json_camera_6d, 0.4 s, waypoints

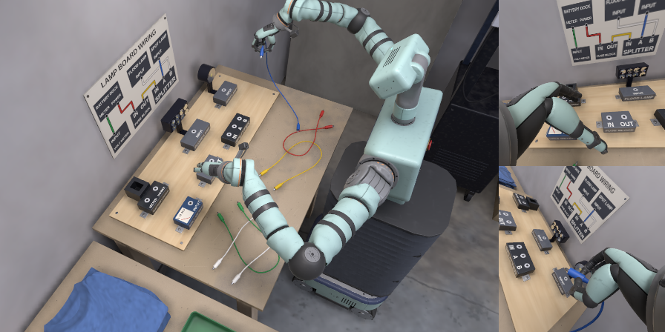R 45 -418 1474, -8 63 77, -100 -5 -6, 0, tips 17 30 90, 15 47 92, 5 38 52. L -111 5 1269, 3 1 100, 100 3 -3, 81, tips 13 10 103, 18 -89 104, 3 -89 105. Base. Camera 2120, 0 -58 -82
{"right": {"position": [0.045, -0.418, 1.474], "rotation": [-0.003, 0.773, -0.635, -0.997, -0.054, -0.061], "gripper": 0.000, "thumb": [0.017, 0.030, 0.090], "index": [0.015, 0.047, 0.092], "middle": [0.005, 0.038, 0.052]}, "left": {"position": [-0.111, 0.005, 1.269], "rotation": [0.032, -0.999, 0.011, 0.999, 0.031, -0.026], "gripper": 0.081, "thumb": [0.013, 0.010, 0.103], "index": [0.018, -0.089, 0.104], "middle": [0.003, -0.089, 0.105]}, "base": [0.000, 0.000, 0.000]}

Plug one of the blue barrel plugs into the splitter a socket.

{"right": {"position": [-0.003, -0.408, 1.515], "rotation": [0.055, 0.924, -0.379, -0.994, 0.015, -0.107], "gripper": 0.000, "thumb": [0.021, 0.058, 0.066], "index": [0.024, 0.019, 0.064], "middle": [0.005, 0.038, 0.051]}, "left": {"position": [-0.111, 0.006, 1.269], "rotation": [0.032, -0.999, 0.011, 0.999, 0.032, -0.026], "gripper": 0.081, "thumb": [0.013, 0.010, 0.103], "index": [0.018, -0.089, 0.104], "middle": [0.003, -0.089, 0.105]}, "base": [0.000, 0.000, 0.000]}
